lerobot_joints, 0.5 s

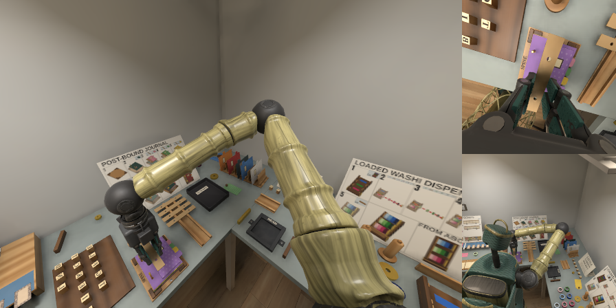R joints 112 25 72 126 -73 -73 -106, 497 49 110, -7 -2 -100, 35 -94 -1, 23. Torso joints 561. Base. Head -29 30. Camera 129 -44 635, 76 -42 -50, -49 -87 0
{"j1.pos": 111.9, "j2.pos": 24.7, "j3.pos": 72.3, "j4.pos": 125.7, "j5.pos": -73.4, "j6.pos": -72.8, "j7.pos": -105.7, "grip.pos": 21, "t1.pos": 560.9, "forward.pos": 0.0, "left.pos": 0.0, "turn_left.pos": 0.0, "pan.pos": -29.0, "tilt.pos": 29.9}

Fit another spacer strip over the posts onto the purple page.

{"j1.pos": 111.0, "j2.pos": 22.0, "j3.pos": 72.4, "j4.pos": 125.0, "j5.pos": -74.2, "j6.pos": -72.0, "j7.pos": -103.5, "grip.pos": 17, "t1.pos": 560.6, "forward.pos": 0.0, "left.pos": 0.0, "turn_left.pos": 0.0, "pan.pos": -29.0, "tilt.pos": 29.9}
